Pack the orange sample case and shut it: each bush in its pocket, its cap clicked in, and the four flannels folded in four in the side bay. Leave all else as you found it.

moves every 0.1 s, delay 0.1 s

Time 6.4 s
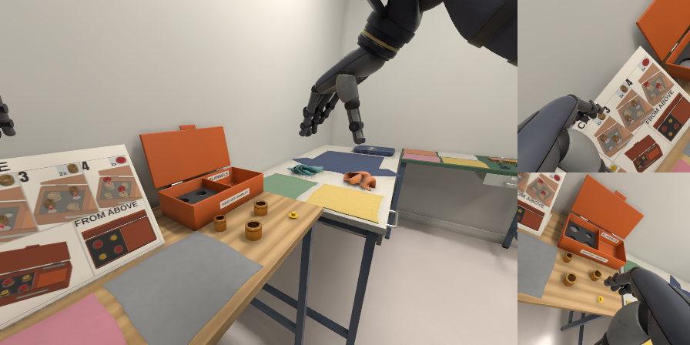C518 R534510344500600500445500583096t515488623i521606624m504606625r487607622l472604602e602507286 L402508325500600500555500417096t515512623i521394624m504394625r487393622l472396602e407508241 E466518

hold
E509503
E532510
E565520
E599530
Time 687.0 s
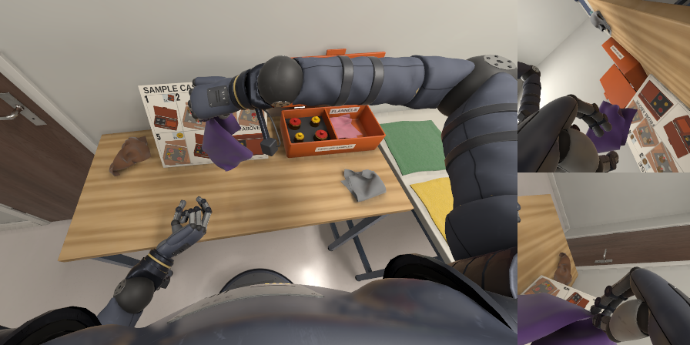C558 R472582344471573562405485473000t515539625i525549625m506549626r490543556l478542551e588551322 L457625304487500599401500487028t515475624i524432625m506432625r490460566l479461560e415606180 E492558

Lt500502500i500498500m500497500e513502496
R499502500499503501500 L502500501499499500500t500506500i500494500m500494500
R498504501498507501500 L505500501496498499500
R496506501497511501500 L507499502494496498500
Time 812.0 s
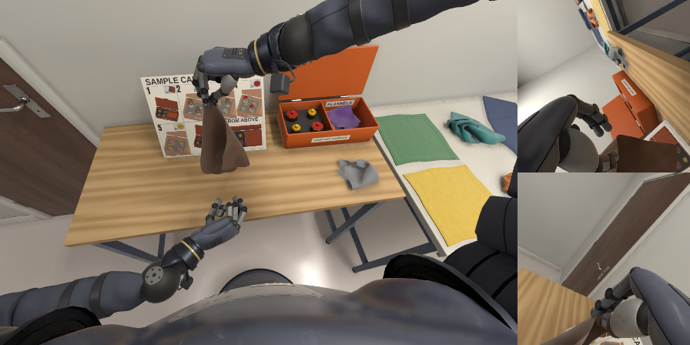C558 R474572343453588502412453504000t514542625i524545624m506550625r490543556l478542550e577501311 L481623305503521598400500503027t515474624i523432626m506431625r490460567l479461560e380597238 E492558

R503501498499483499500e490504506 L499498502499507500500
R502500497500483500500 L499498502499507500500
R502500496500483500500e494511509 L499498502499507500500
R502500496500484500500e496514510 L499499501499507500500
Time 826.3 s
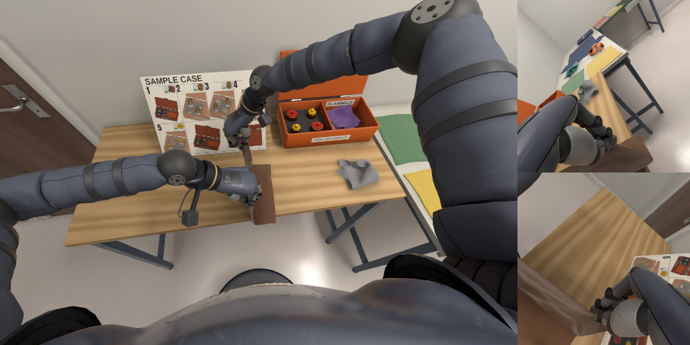C558 R487628355518598501403518486000t515545624i525548625m506551626r490543556l478542550e560535328 L494628306518598503403519487000t513457624i524454624m506450627r490457556l478458551e386578280 E492558

R480513499502500497500e483516502 L480515494500500498500
R480512499e482516502 L479515494500500498500
R480511499501499498500e482517501 L479514495500500498500
R479511499501499498500e482518500 L479513495500500498500
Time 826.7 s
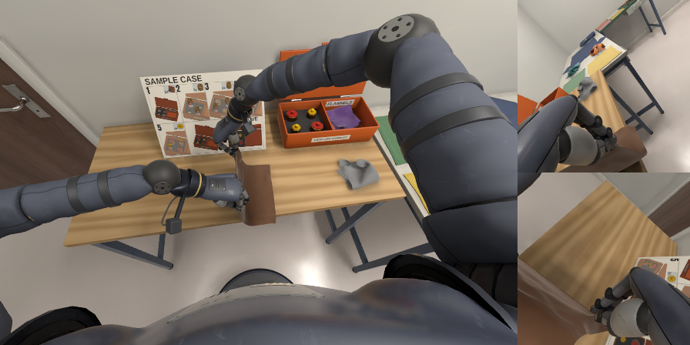C558 R479633354522598502403522486000t515545624i525548625m506551626r490543556l478542550e552542328 L485633305522598503403522487000t513457624i524454624m506450627r490457556l478458551e380577271 E492558

R479512499501500498500e482521500 L480513494500500498500
R479511498501500498500e482518499 L479513494500500498500
R479510498501500498500 L479512494
R479509498 L478512494500501499500
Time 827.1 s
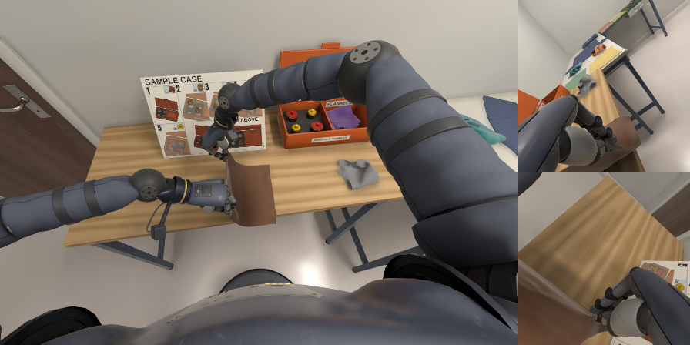C558 R470638353525597503404525486000t515545624i525548625m506551626r490543556l478542550e544549328 L477638304524597504404525486000t513457624i524454624m506450627r490457556l478458551e375576264 E492558

R478508499501500499500e478515496 L478510494500501498500
R478509499501500499500e481521495 L478511494
R479509498e482520494 L478511494
R479508498501499499500e478519493 L478510494499500500500
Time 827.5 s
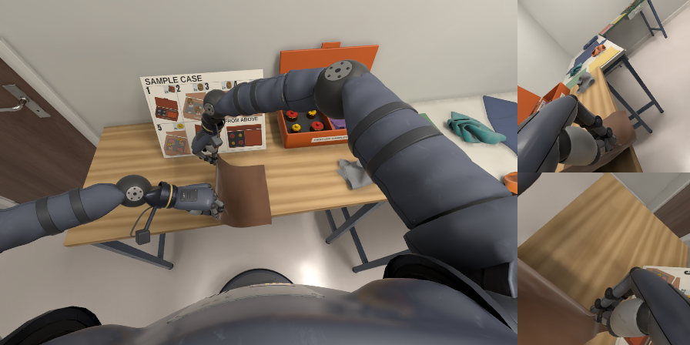C558 R461642352526596503405527487000t515545624i525548625m506551626r490543556l478542550e536557326 L468642303526596504404527487000t513457624i524454624m506450627r490457556l478458551e372575257 E492558

R478507498e479519491 L478509494500500499500
R477507498e477520490 L477509493
R478506498e478518489 L477508493
R480505498e478517489 L479506494
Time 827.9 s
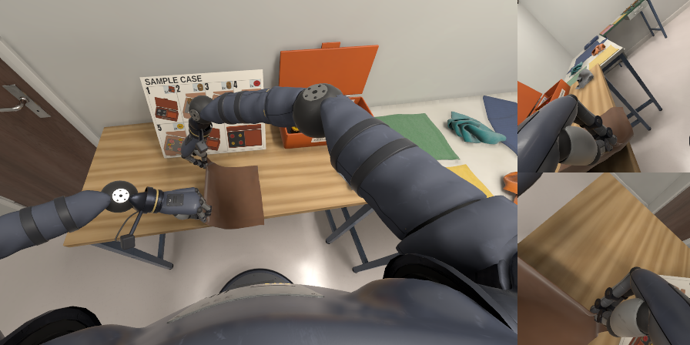C558 R452645350527596503405527486000t515545624i525548625m506551626r490543556l478542550e527565321 L459645302527596505405528487000t513457624i524454624m506450627r490457556l478458551e369574250 E492558

R484503499e481514490 L483506495
R491502500e487509494 L490504496
hold
hold
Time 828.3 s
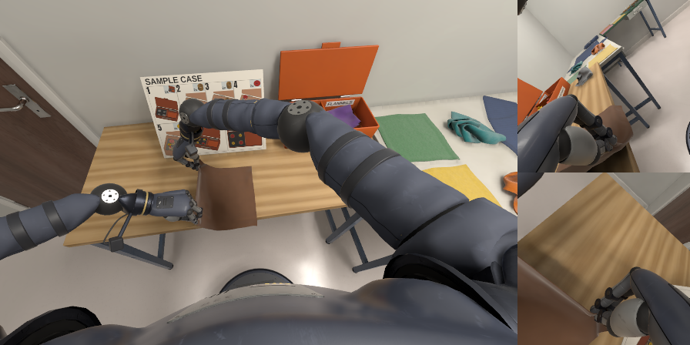C558 R447647350527596503405528486000t515545624i525548625m506551626r490543556l478542550e522568318 L454646301528596505405528487000t513457624i524454624m506450627r490457556l478458551e369573247 E492558

R501499501500500500500
hold
R502499502500500501500 L502500496499501502500
R508496503500500506500e522504509 L508498497498501507500
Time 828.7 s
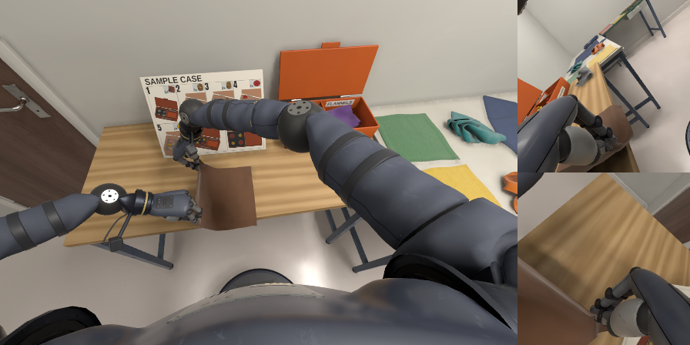C558 R447647350527596503405527486000t515545624i525548625m506551626r490543556l478542550e523568319 L454646301527596504405527487000t513457624i524454624m506450627r490457556l478458551e369573248 E492558

R516493504499500511500e541508514 L515495499498501511500
R523491505498500514500e552512513 L521493500497501514500
R526491506498500516500 L524493500497500516500
R526492506498500516500 L524494501498500517500
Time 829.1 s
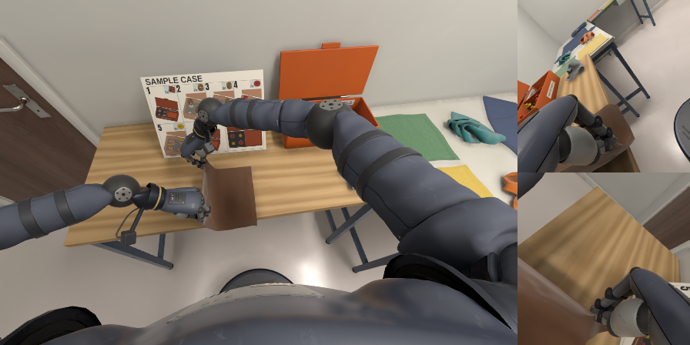C558 R454644351508600501401508486000t515545624i525548625m506551626r490543556l478542550e542573324 L461643302508600501401509487000t513457624i524454624m506450627r490457556l478458551e371572258 E492558

R525495506498500515500 L524496501498500516500
R525497506498500515500 L524498501498500515500
R526499506497500515500 L524500501498500515500e528505542
R527502506497499516500 L524503501498500516500
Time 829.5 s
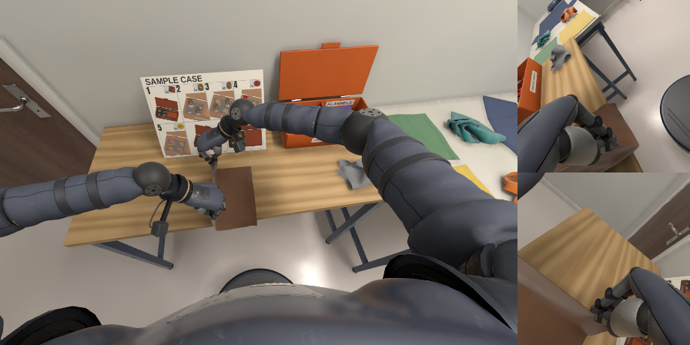C558 R464642352487599497402487487000t515545624i525548625m506551626r490543556l478542550e561579323 L470642303487599498402487487000t513457624i524454624m506450627r490457556l478458551e381574275 E492558

R527505506498499516500 L524506501498500517500
R526507506498500516500 L524508501498500516500
R524508506498500516500 L523509501498500516500
R523510506498500516500 L522511500498500516500
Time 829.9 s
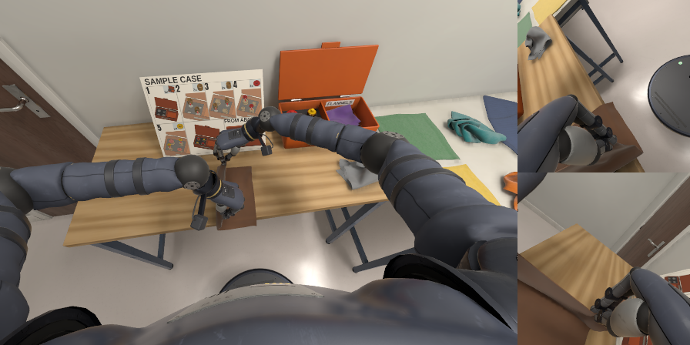C558 R474645354465593494407464487000t515545624i525548625m506551626r490543556l478542550e573590315 L479644305464593495408464488000t513456624i524454624m506450627r490457556l478458551e397577291 E492558

R523512506499500515500 L521514500498500515500
R522514505499501515500 L520516500498500514500
R521516505498501514500 L519517500498500514500
R519517505498500514500 L518518500498500514500
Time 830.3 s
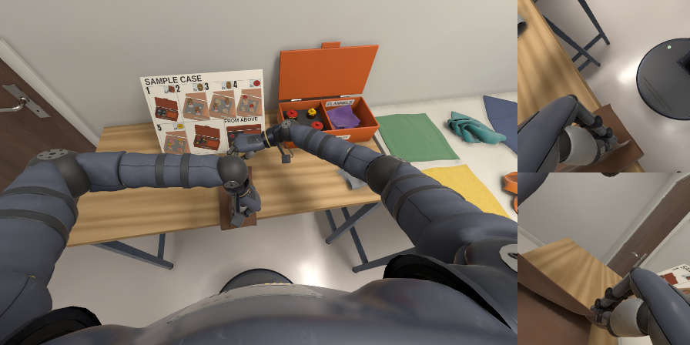C558 R482650355446584492417446489000t515544624i525548625m506550626r490543556l478542550e576600308 L487650306446584492417445489000t514456624i524454624m506449627r490457556l478458551e416580301 E492558

R517517505499500513500 L517519499499500513500
R516519504499500511500 L514520499499500511500
R514518504500500509500 L512520499499500509500
R511517503500500507500 L510519498499501506500
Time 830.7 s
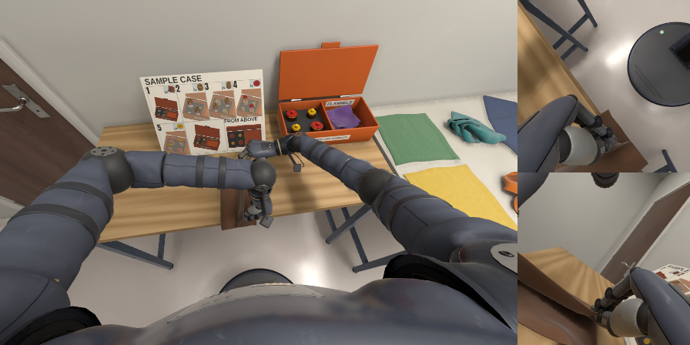C558 R489658356434574490426433490000t515544624i525548625m506550626r490543556l478542550e570605304 L493657307433573490427432490000t514456624i524454624m506449627r490457556l478458551e431584304 E492558

R508513503500500505500 L508515498500501504500
R504506503500500503500 L504509498500500503500
hold
hold
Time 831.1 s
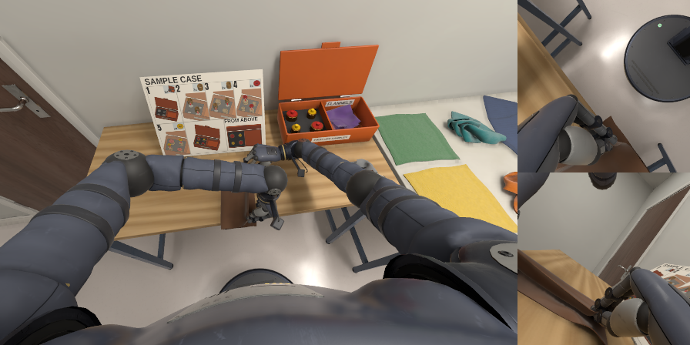C558 R491662356431571489430430490000t515544624i525548625m506550626r490543556l478542550e566606305 L495661307430570490430429490000t514456624i524454624m506450627r490457556l478458551e437586304 E492558

hold
R499498502t506539475
Rt504529484i494487494m499486491r500500502l500499501 L499500497t505470484i495511494m498516489r500501502l500500501
R499497502t501505496i498501498m500503497r500499504l501498505 Lt503495496i500493501m500497498r500502506l501502505
Rt500485500i498516500m501515499r500498508 L499499497t501516500i501482501m500485498r500502505
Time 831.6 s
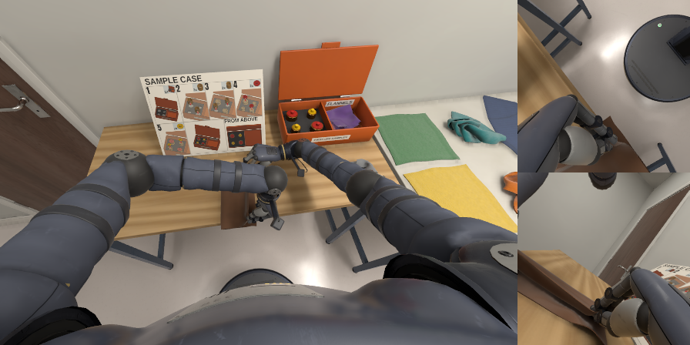C558 R491661356431571489429430490000t516544624i527549625m506551625r490542558l478541552e566606305 L495661307430570490430429490000t514456624i525452625m506448626r490458558l478459552e437586304 E492558

R499497501t499481501i497519500m501517500r500499505l501498507 Lt501519501i499478502m500484499r500502507l501502506
R499497501t498478501i497517499m501516501 L499499499t502521501i498482499m500486498r500501505l500501504
R499498500t499490501i499508500m500506501r500500502l500500504 L498499500t500509501i498492500m500494500l500500503
R499498499t500498500i500501500r500500502 Lt500502500i499499499m500499500r500500502
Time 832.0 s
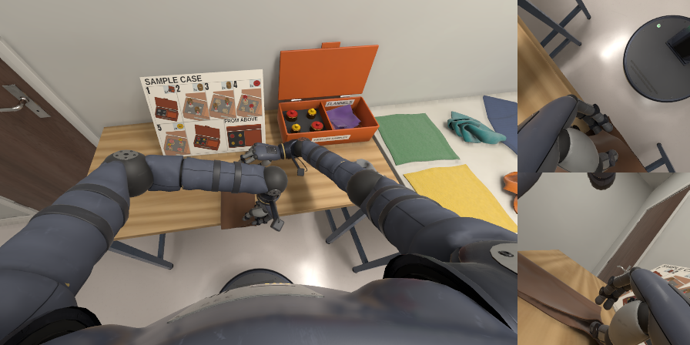C558 R490660357430571490430430490030t515524624i523569625m507569625r490541563l479539559e566605305 L495660306430570490430429491030t515476624i523431625m506431624r490460565l479461559e436586304 E492558

R499498499m500498500r500500502l500500501 L499499501t500498500i500502500l500500501
Rt500502500r500500502 L499498500
Rm500499500r500499501
R499499500
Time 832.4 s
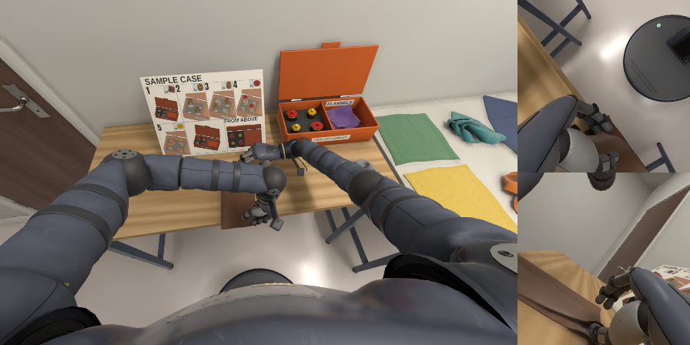C558 R490660357430571490430430490027t515526624i524567625m507568625r490541566l479539560e567606305 L494660306430570490430429491027t515474624i523432625m506432625r490460566l478461560e436585304 E492558

hold
hold
hold
R507499500 L507499501
R514499501 L514499502e513497502
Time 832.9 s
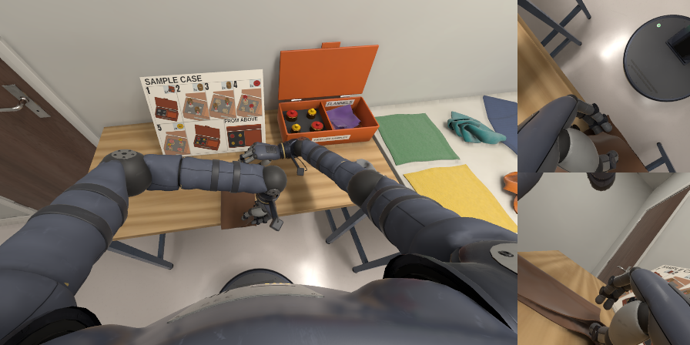C558 R490660357430571490430430490026t515526624i524567625m507567625r490540566l479539560e568605305 L494660306430570490430429490027t515474624i523433625m506432625r490460566l478461560e437585304 E492558

R519498503 L518498502e517498502
R520497503 L519497503500500499500e515505499
R520494502500501498500 L517494502501499496500e507510496
R519491499500502497500 L513490503501498493500e498507496
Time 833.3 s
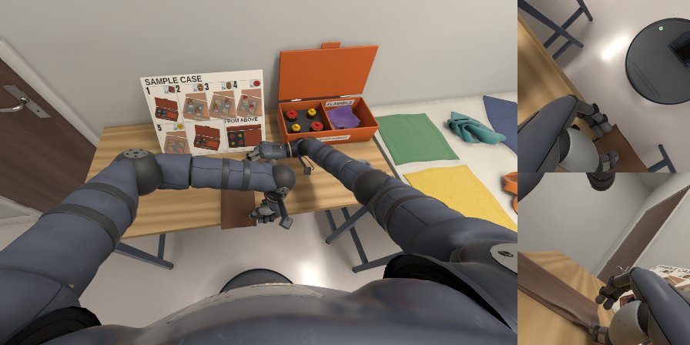C558 R498659358431571490429430490026t515526624i524567625m507567625r490540566l479539560e573605304 L502659307430571490430430490027t515474624i523433625m506432625r490460566l478461560e442587303 E492558

R519486497501504494500 L509484503502497489500
R518483494501504492500 L505480503503496486500
R518482493501505492500 L502479504504494485500
R516483494500505492500 L499481504504492486500
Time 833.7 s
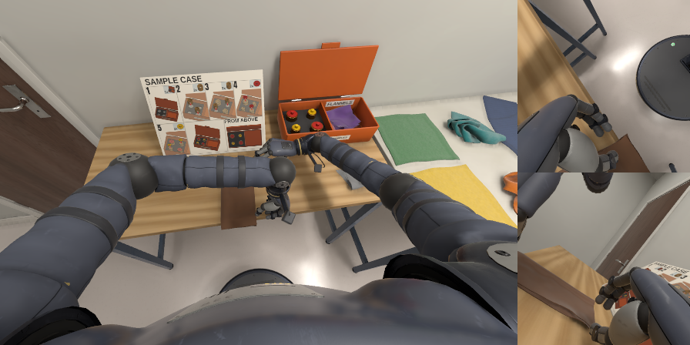C558 R506653356437578494423437493026t515526624i524567625m507567625r490540566l479539560e590602299 L506652309444582490419443484027t515474624i523433625m506432625r490460566l478461560e434587303 E492558

R514486494500505493500 L495485504504490488500
R512488494500505494500 L492489504504487491500
R511492493499504494500 L490492503504485493500
R510494494499504494500 L489493503504485494500
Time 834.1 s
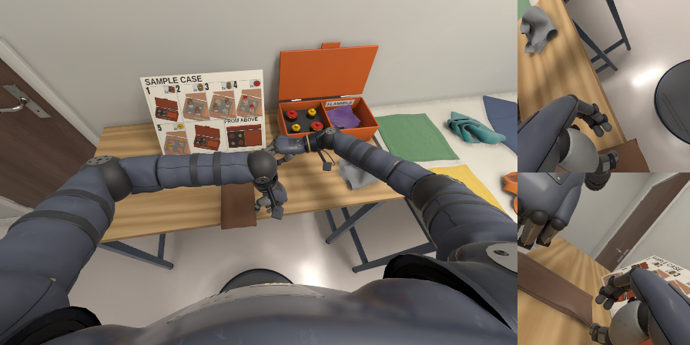C558 R513648354446584499416446500026t515526624i524567625m507567625r490540566l479539560e602596296 L505646310460591487415458467027t515474624i523433625m506432625r490460566l478461560e423587300 E492558

R510494494500505495500 L488494503504485494500
R510494494500505495500 L488495503505485494500
R509494494500504494500 L488495503505485494500
R509494494500504494500 L488495503504485495500
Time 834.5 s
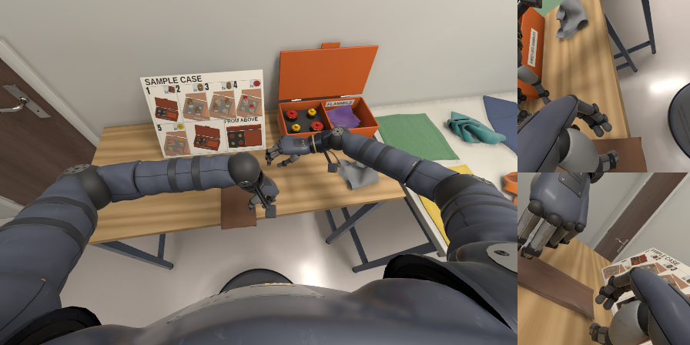C558 R517645352453588502412453506026t515526624i524567625m507567625r490540566l479539560e609591294 L500644312472595486422469446027t515474624i523433625m506432625r490460566l478461560e414589295 E492558

R509494494499505495500 L488494503504484495500
R510494494499505495500 L488494503505484494500
R509494494500504494500 L488495503505485494500e483502488
R509494494500504494500 L488494503504485495500
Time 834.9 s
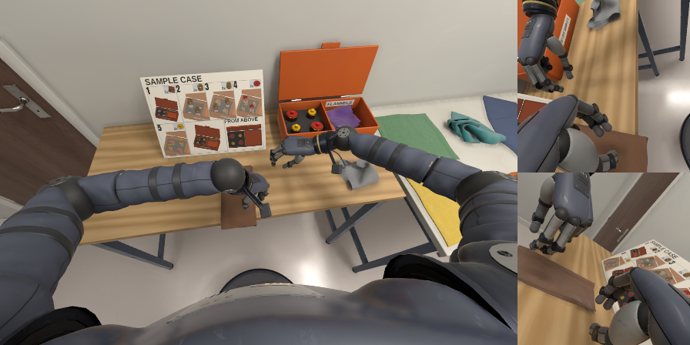C558 R521643349460592504409460512026t515526624i524567625m507567625r490540566l479539560e615585292 L495642313483598487434479428027t515474624i523433625m506432625r490460566l478461560e406591289 E492558

R509494495499504495500 L488495502504486495500
R509494495499504495500 L489495502504487495500
R506495495500504496500 L491496502504489496500
R505496497500503497500 L494497501503491497500
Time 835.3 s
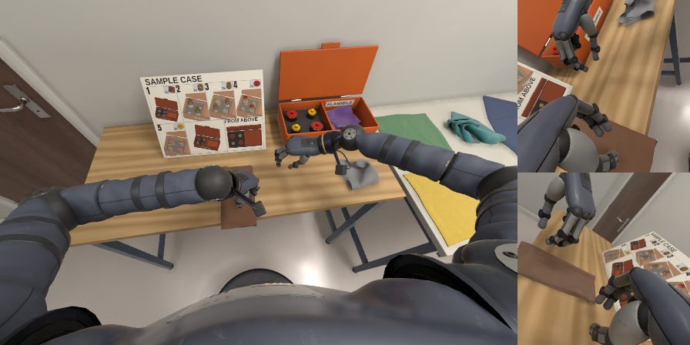C558 R525641347468595506407468518026t515526624i524567625m507567625r490540566l479539560e619579291 L491640314493599490449488415027t515474624i523433625m506432625r490460566l478461560e401593284 E492558

R503498498 L497498500501495498500
hold
hold
hold
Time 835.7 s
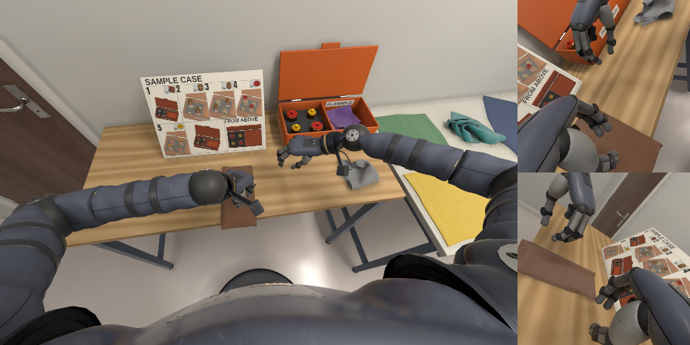C558 R526640346470595506407469520026t515526624i524567625m507567625r490540566l479539560e620578291 L490639315496600492454491412027t515474624i523433625m506432625r490460566l478461560e400593283 E492558

L499502499502497500500t500510500i500490500m500491500
L498503497504493500500t500518500i500482500m500482500
L497504495506490499500t500520500i500480500m500480500
L497505494507488499500t500514500
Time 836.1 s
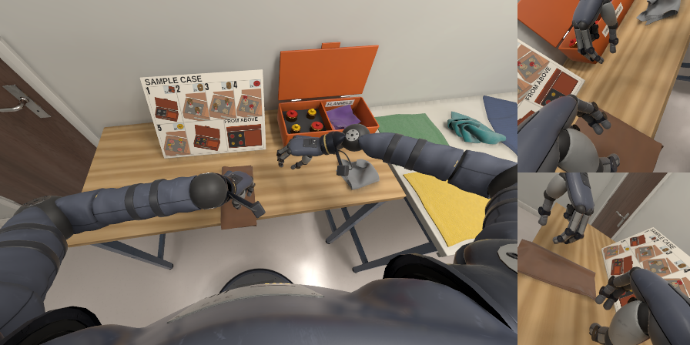C558 R526640346470595506407469520026t515526624i524567625m507567625r490540566l479539560e620578291 L489640314497600495460494408050t515486624i523420625m506420625r490460566l478461560e401596281 E492558

L496506494508486499500
L497507494509485499500
L496507494509485499500e507515490
L496507494509485499500
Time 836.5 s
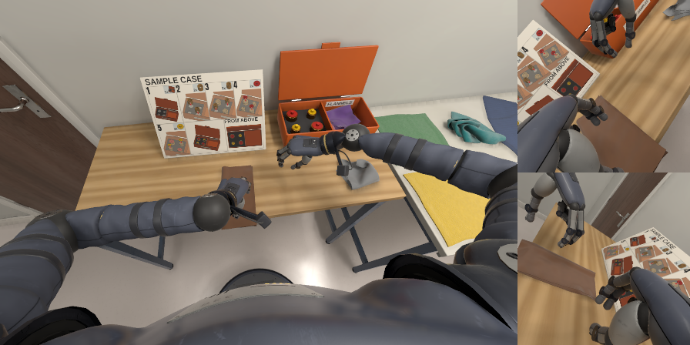C558 R526640346470595506407469520026t515526624i524567625m507567625r490540566l479539560e620578291 L488643312498600507480506402070t515496624i523411625m506411625r490460566l478461560e403603276 E492558

L497507494509485499500
R500500500 L497507493509485499500
L497508492511487499500
L497510491512488499500
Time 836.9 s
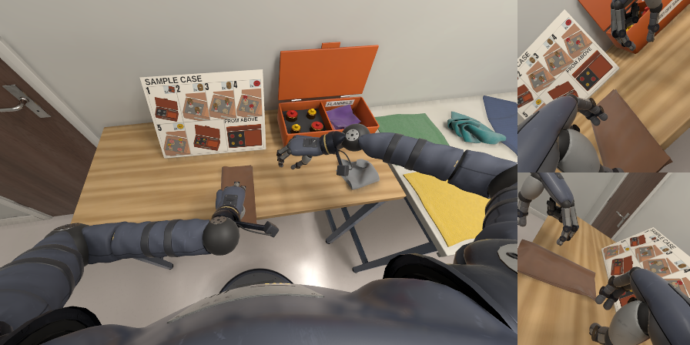C558 R526640346470595506407469520026t515526624i524567625m507567625r490540566l479539560e620578291 L486645310498598520502520402070t515496624i523411625m506411625r490460566l478461560e408610270 E492558

L497512490514491500500
L498513489516493502500e509512489
L499515489517495502500
L500515490517497502500e508513482
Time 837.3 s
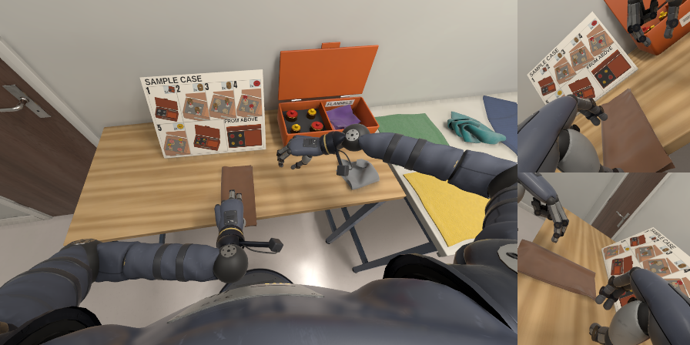C558 R526640346470595506407469520026t515526624i524567625m507567625r490540566l479539560e620578291 L485650306493591540514541410070t515496624i523411625m506411625r490460566l478461560e411615265 E492558

L500516489517499503500e507515475
L500516488517499503500e507514473
L499516490517501503500e506512474
L499516492517502502500e504510475
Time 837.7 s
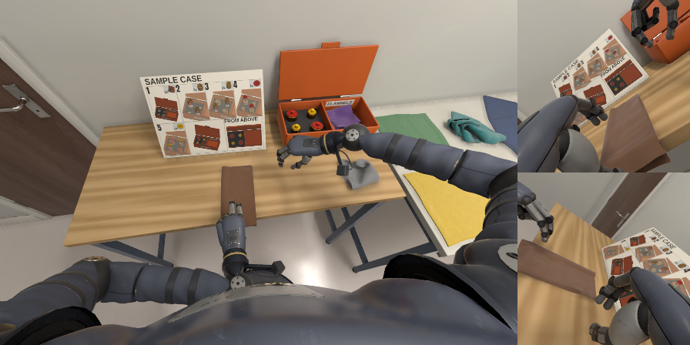C558 R526640346470595506407469520026t515526624i524567625m507567625r490540566l479539560e620578291 L485656303489578561514562423070t515496624i523411625m506411625r490460566l478461560e414621254 E492558

L500518492517504502500e504508478
L501518494516505502500
L500518501512505502500
L498516509507503501500
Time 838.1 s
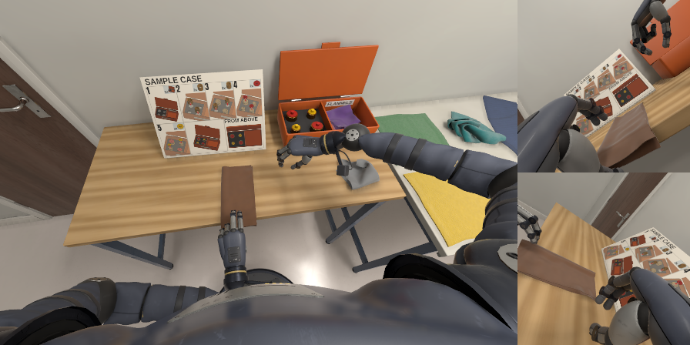C558 R526640346470595506407469520026t515526624i524567625m507567625r490540566l479539560e620578291 L485663301491561579507579439070t515496624i523411625m506411625r490460566l478461560e417624249 E492558

L497513515503501500500
L498509518501500500500
L498504517
L498500514
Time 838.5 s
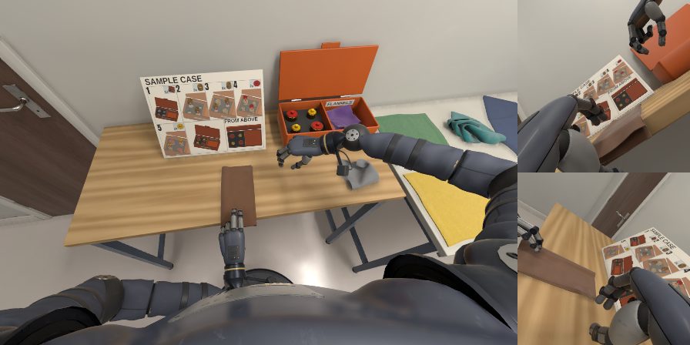C558 R526640346470595506407469520026t515526624i524567625m507567625r490540566l479539560e620578291 L484668307492557582506582443070t515496624i523411625m506411625r490460566l478461560e418624251 E492558

L498499508
hold
hold
hold
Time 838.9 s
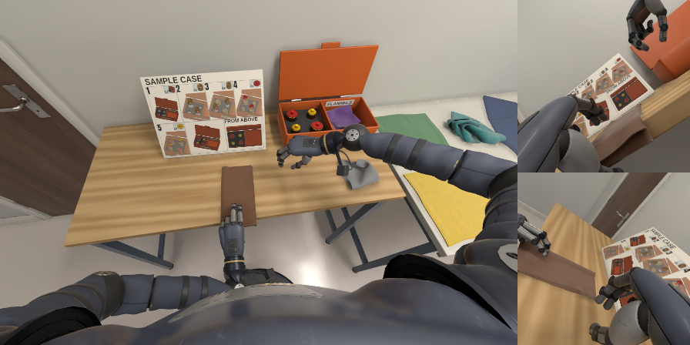C558 R526640346470595506407469520026t515526624i524567625m507567625r490540566l479539560e620578291 L484668310492557581506582443070t515496624i523411625m506411625r490460566l478461560e418623252 E492558

Lt500490500i500509500m500508500
L500499499t500487500i500513500m500512500
L500499498t500487500i500513500m500512500
L500499497t500499500i500502500m500504500
L500499498t500493500i500502500m500502500r500500499l500500499
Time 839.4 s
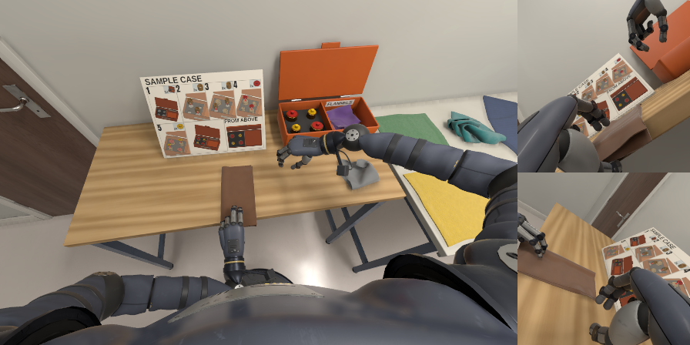C558 R526640346470595506407469520026t515526624i524567625m507567625r490540566l479539560e620578291 L484667309492558581506582443047t515485624i523424625m506423625r490460566l478461560e418623251 E492558

L500499498t500493499i500502500m500502500r500500498l500500498
L501499498t500492499i500504500
L500499498t500494499i500504500m500503500r500499498l501499498
L500499498t500495500i500504500m500503500
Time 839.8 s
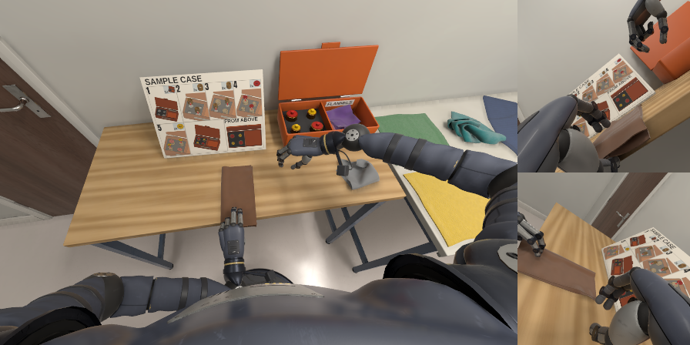C558 R526640346470595506407469520026t515526624i524567625m507567625r490540566l479539560e620578291 L484667308492557581506582443038t515479624i523426625m506425625r490460564l478461558e417623251 E492558

L500499498t500495500i500504500m500504500
L500499497t500496500
L500499497t500503500i500499500m500501500r500500502l500500502
L500499498
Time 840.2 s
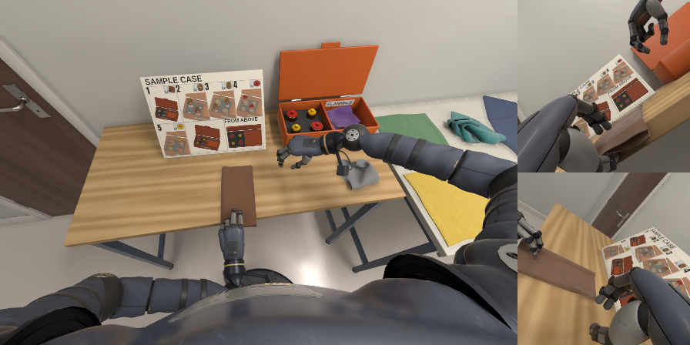C558 R526640346470595506407469520026t515526624i524567625m507567625r490540566l479539560e620578291 L484666307492557581506582443031t515475624i523430625m506428625r490459564l479460557e417623250 E492558

L501498499
Lr500501501l500501501
L500499500
hold
hold
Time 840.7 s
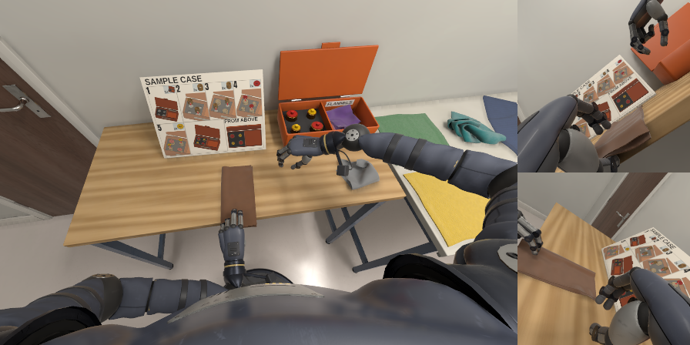C558 R526640346470595506407469520026t515526624i524567625m507567625r490540566l479539560e620578291 L484666307492557581506582443036t515479624i523428625m506428625r490460566l479461559e417623250 E492558

hold
L500500499t500496500i500504500m500505500
L500500498
L500500497i500504500
L500500497t500497500i500504500m500505500
L501500497i500504500
